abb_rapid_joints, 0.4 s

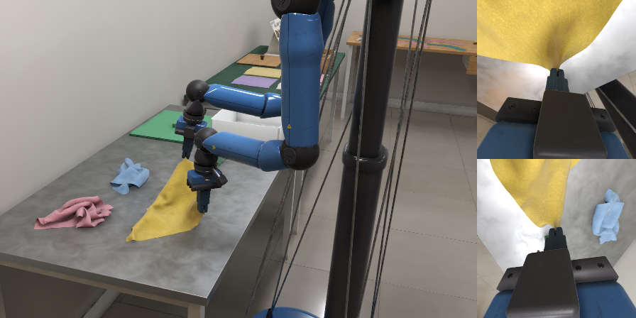R joints -24 2 100 -4 -94 -78, 456 -65 960, 17 0 -98, 97 19 17, 2. L joints -24 -13 100 -1 -83 -24, 337 106 865, 6 -1 -100, -75 -67 -4, 2. Torso joints 842. Base. Camera -131 1430 1612, 24 -89 -38, -96 -28 4
T_ROB_R: MoveAbsJ [-24.1,2.3,100.5,-4.1,-93.7,-77.7], vmax, fine, tool0;
T_ROB_R: g_MoveTo 2.1;
T_ROB_L: MoveAbsJ [-23.9,-13.4,99.9,-0.9,-83.4,-24.3], vmax, fine, tool0;
T_ROB_L: g_MoveTo 2.3;
Set_torso [841.8];
Set_base [0.0,0.0,0.0];

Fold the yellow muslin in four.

T_ROB_R: MoveAbsJ [-24.9,1.5,105.1,-4.1,-96.6,-77.8], vmax, fine, tool0;
T_ROB_R: g_MoveTo 0.0;
T_ROB_L: MoveAbsJ [-19.0,-16.1,112.6,-3.4,-89.7,-40.3], vmax, fine, tool0;
T_ROB_L: g_MoveTo 4.7;
Set_base [0.0,0.2,0.0];
